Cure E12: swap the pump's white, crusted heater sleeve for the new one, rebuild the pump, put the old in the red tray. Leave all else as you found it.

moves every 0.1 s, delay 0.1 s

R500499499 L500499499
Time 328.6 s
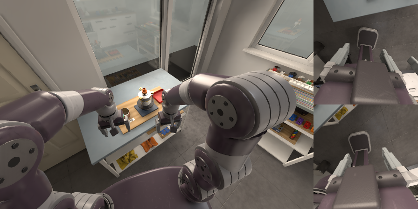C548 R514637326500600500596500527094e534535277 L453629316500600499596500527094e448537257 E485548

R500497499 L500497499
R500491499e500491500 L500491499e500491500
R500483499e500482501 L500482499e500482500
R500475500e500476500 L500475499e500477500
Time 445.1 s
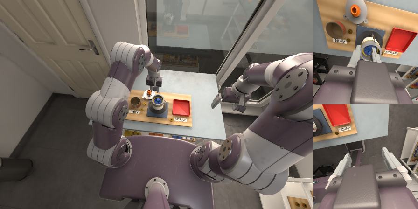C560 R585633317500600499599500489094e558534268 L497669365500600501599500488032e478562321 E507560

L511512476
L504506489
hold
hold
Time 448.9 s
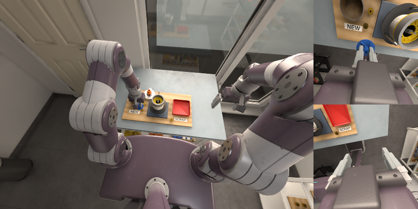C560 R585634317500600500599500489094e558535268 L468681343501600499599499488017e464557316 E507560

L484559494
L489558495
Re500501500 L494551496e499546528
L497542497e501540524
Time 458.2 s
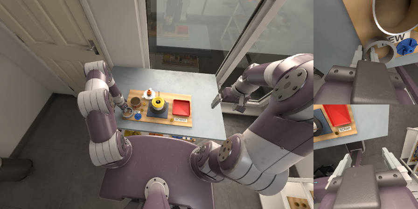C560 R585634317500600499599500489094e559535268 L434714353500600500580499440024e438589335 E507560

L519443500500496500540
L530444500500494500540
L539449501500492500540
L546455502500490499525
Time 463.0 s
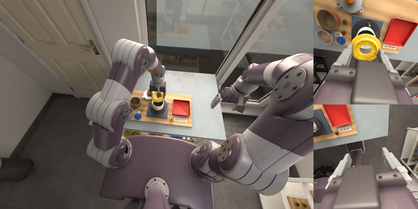C560 R583635318500600500599500489094e558535269 L500668358500600500599500487074e480558317 E507560

R446522525e492505525 L454499533
R441524527e488509530 L450502537
R441524527501500501500e484512531 L449507537
R441523526e481515532 L451513535
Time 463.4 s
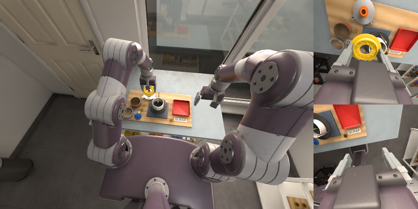C560 R563644327501600499599499489094e554538279 L484668371501600499599499488074e471561324 E507560

R442523526e477517534 L453518533
R441524526e474520535 L456527531
R441524527e471522534 L461535529
R441524527 L468545524
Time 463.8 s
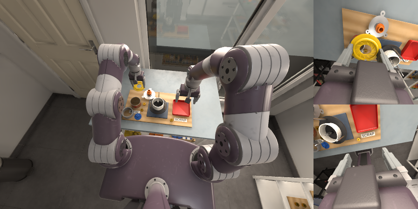C560 R540654339501600499599499488094e545544293 L464676385501600499599498488074e461572333 E507560

R442524526 L475551519
R443524526 L483557511
R445523525 L491557506
R455519520 L497551502
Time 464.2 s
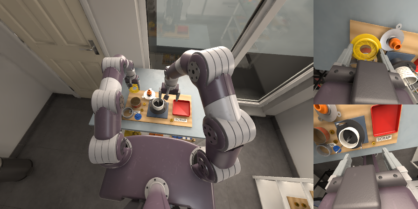C560 R516664350501600499599499488094e532556304 L454696393501600499599498488074e455593341 E507560

R467514514 L500542500501500501500
R482507507 L502530498
L503519498
L502508498
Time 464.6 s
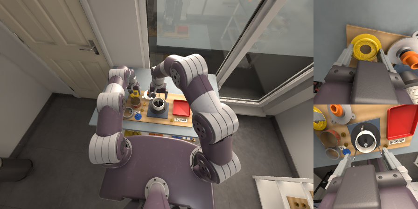C560 R502670356501600499599499488094e524565310 L453715393501600499599499488074e454609342 E507560

hold
hold
hold
hold
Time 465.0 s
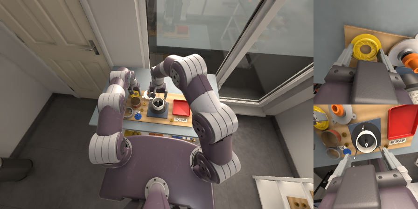C560 R501670356500600500599500489094e523565310 L453716394500600500599500488074e454611343 E507560

hold
R502499499
hold
hold
R500499499500501500500
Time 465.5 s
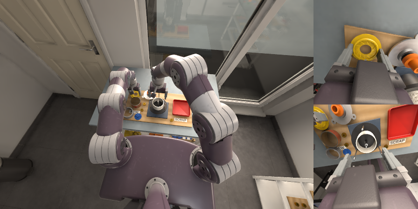C560 R502670357500600500599500489094e524565310 L453716394500600500599500488074e454611343 E507560

hold
R501502500500500500500 L501502498501500500510
R502518500500499500500 L501502499501500500508
R503535501500498500500
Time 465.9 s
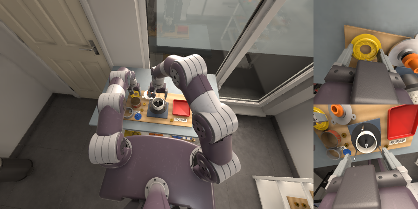C560 R502671357500600500599500488094e523565311 L453716394500600500599500488083e454611343 E507560

R503543500 L501502498
R502541500 L501500498
R501533499 L501491497
R500523499 L501479493500500500512
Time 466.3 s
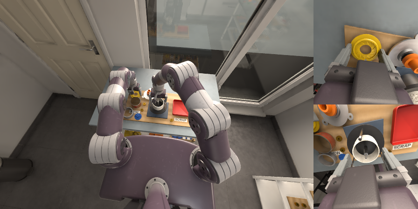C560 R503688357500600499599500490094e522576315 L453716394500600500599500488082e454611343 E507560

R501512498 L502469481
R501504498501500501460 L504468466500499500500
R501500498501500501460 L505475455
R501499498500500500460 L505483451
